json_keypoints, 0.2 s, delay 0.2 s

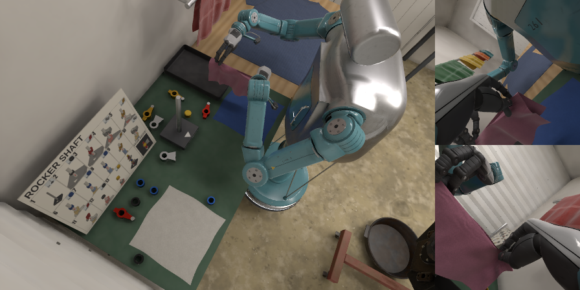R 492 -80 189, 35 59 -73, 17 72 67, 0, tips 16 37 124, 21 51 126, 3 45 125. L 327 -23 181, 13 -34 -93, 21 93 -31, 0, tips 16 -58 120, 21 -70 125, 5 -39 121. Base. Camera 435 697 1012, -1 -44 -90, -97 -20 11
{"right": {"points": [450.0, -151.5, 275.9, 490.4, -87.7, 182.1, 493.9, -73.2, 195.5], "thumb": [15.9, 37.1, 123.6], "index": [21.3, 51.1, 125.6], "middle": [2.9, 45.0, 124.7]}, "left": {"points": [310.5, 17.5, 292.4, 328.8, -14.0, 177.6, 324.5, -32.6, 183.8], "thumb": [16.4, -57.6, 120.4], "index": [21.4, -70.1, 124.6], "middle": [5.0, -38.9, 120.9]}, "base": [0.0, 0.0, 0.000]}

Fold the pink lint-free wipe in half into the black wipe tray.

{"right": {"points": [450.2, -151.5, 275.8, 490.7, -87.7, 182.0, 494.2, -73.2, 195.4], "thumb": [18.9, 66.4, 110.3], "index": [18.8, 29.2, 114.4], "middle": [5.5, 36.1, 119.2]}, "left": {"points": [310.1, 17.6, 292.5, 328.5, -13.8, 177.7, 324.1, -32.6, 184.0], "thumb": [18.4, -76.7, 109.2], "index": [20.5, -54.1, 120.3], "middle": [5.1, -36.0, 119.2]}, "base": [0.0, 0.2, 0.000]}
